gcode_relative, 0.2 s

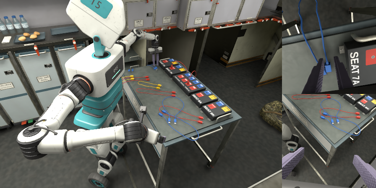R 429 -228 1068, 6 62 -78, 99 -10 0, 128. L 176 766 844, 16 -20 -97, 77 64 0, 26. Base. Camera 556 -713 1728, -26 72 -64, 94 35 1

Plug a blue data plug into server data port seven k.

T2 G91 G1 X-1.6 Y0.6 Z-11.1
